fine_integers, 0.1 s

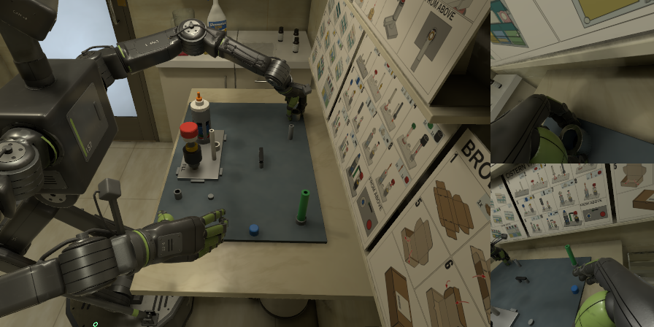R 402 -280 180, -1 82 -57, 100 1 -1, 96, tips 15 -12 123, 21 106 124, 4 106 125, -13 107 122, -28 104 102. L 673 315 27, 0 0 -100, -66 -75 0, 34, tips 15 -20 124, 24 -69 126, 6 -69 125, -10 -41 58, -22 -40 53. Base. Camera 518 -675 674, -2 74 -67, 100 2 0
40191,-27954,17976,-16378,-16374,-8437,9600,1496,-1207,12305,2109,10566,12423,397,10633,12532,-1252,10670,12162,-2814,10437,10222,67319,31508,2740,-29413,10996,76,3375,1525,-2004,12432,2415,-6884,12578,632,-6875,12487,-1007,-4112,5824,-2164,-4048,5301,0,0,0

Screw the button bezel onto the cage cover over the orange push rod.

40180,-27964,17978,-16379,-16382,-8444,9600,1492,-1200,12307,2113,10562,12425,393,10631,12533,-1256,10666,12164,-2816,10434,10224,66716,31200,4843,-29401,10917,45,1886,1603,-3167,12180,2310,-6173,12431,606,-6417,12361,-1011,-4201,5650,-2151,-4132,5156,4,0,1
